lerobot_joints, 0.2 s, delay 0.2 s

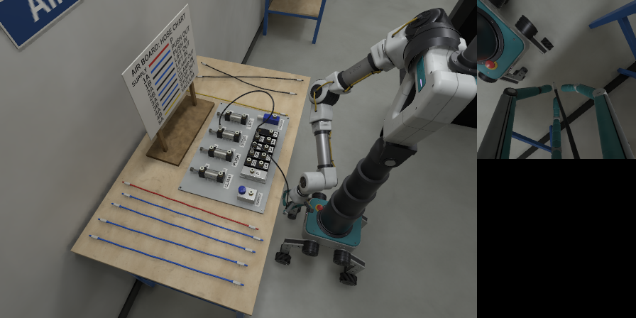R joints 40 6 -122 88 23 -69 100, 277 109 622, 19 0 -98, 95 26 19, 23, tips 0 -18 199, 16 9 199, -15 9 199. Torso joints 490. Base. Camera 331 692 1841, 17 -53 -83, -95 -30 -1
{"j1.pos": 40.0, "j2.pos": 5.8, "j3.pos": -121.8, "j4.pos": 87.8, "j5.pos": 22.8, "j6.pos": -68.9, "j7.pos": 100.4, "grip.pos": 13, "thumb_x.pos": 0.0, "thumb_y.pos": -18.1, "thumb_z.pos": 199.3, "index_x.pos": 15.9, "index_y.pos": 8.8, "index_z.pos": 199.3, "middle_x.pos": -15.4, "middle_y.pos": 9.1, "middle_z.pos": 199.3, "t1.pos": 490.2, "forward.pos": 0.0, "left.pos": 0.0, "turn_left.pos": 0.0}

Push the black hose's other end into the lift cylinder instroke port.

{"j1.pos": 39.6, "j2.pos": 5.5, "j3.pos": -121.7, "j4.pos": 85.9, "j5.pos": 22.7, "j6.pos": -67.5, "j7.pos": 99.8, "grip.pos": 9, "thumb_x.pos": 0.0, "thumb_y.pos": -14.7, "thumb_z.pos": 198.8, "index_x.pos": 11.8, "index_y.pos": 7.1, "index_z.pos": 198.8, "middle_x.pos": -11.4, "middle_y.pos": 7.0, "middle_z.pos": 198.5, "t1.pos": 490.2, "forward.pos": 0.0, "left.pos": -0.1, "turn_left.pos": 0.0}
